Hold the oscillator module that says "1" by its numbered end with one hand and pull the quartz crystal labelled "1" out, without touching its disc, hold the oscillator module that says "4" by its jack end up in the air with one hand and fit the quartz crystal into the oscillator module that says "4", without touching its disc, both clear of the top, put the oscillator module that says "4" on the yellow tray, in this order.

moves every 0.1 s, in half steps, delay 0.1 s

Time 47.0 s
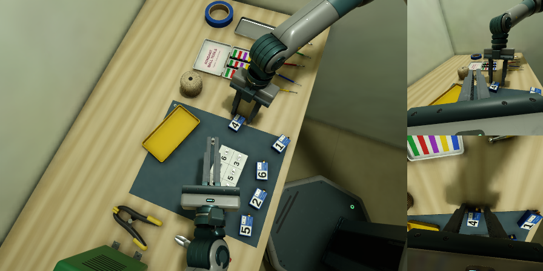C574 R521681319486597479582500443048e604595371 L497641288504519598600500495008e480589148

R501498499500500500465e494496497
hold
hold
R503498500
hold
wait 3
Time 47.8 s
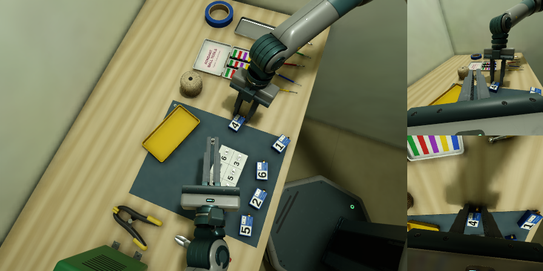C574 R521681319486597479582500443034e604594371 L497641288504519598600500495008e480589148

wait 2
R501480501
R500458500499498501500
R490430499499490501500
R479412497500480500500
R457404494500466500500
R441402490501452499500
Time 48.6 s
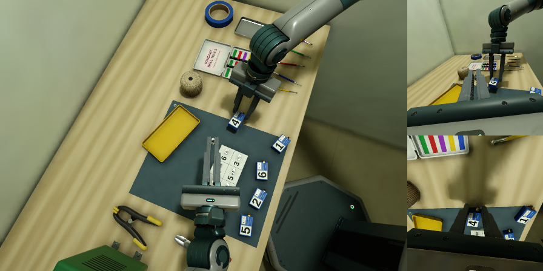C574 R520675319486597479584500445034e604590371 L497641288504519598600500495008e480589148

R426402489501442499500
R420406490501436501500
R426416489501442501500
R441432490501452501500
R464456492501470501500
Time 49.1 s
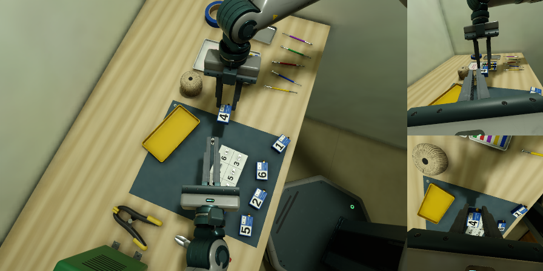C574 R505654317496597475598500482034e589583362 L497641288504519598600500496008e480589148

hold
hold
hold
hold
hold
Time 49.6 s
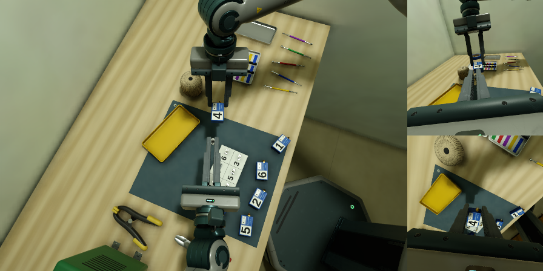C574 R501649316498597476600500495034e584581358 L497641288504519598600500495008e480589148

hold
L504494522
L505490548
L508486580500502500500
L509484597
L509486600e488480608
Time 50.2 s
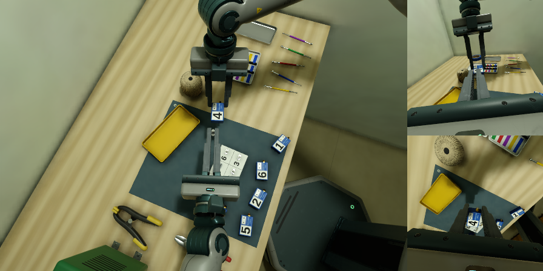C574 R501649316498597476600500495034e584582358 L497640294505519598600500495008e478588154

L509488592499500501500
L508494575
L506500556
L505502537
L502504521500500500500
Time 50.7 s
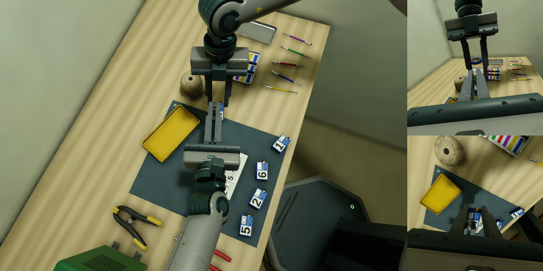C574 R501649316498597476600500495034e584581358 L498639312506519598600500494008e477584173

hold
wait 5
L503498497
hold
hold
L501500499
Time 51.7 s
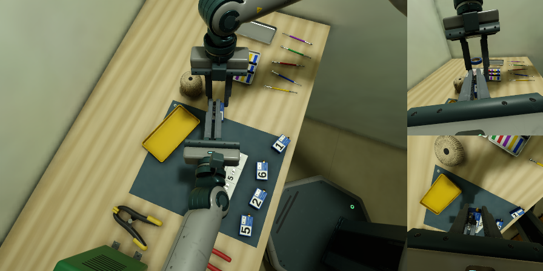C574 R501649316498597476600500495034e584581358 L498640314506519598600500494008e477585175

L503502500
L503504500
hold
L503502500
L503504500
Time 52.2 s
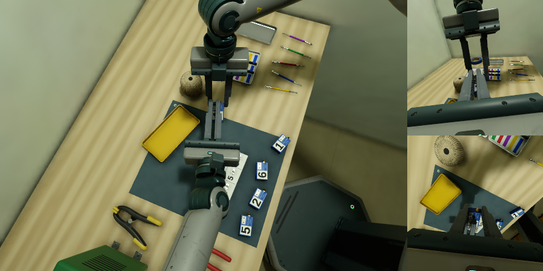C574 R501649316498597476600500495034e584581358 L498640314506519598600500494008e477586175

L503506500
L501506499
L501508499
L501510499500500500500
L503512497
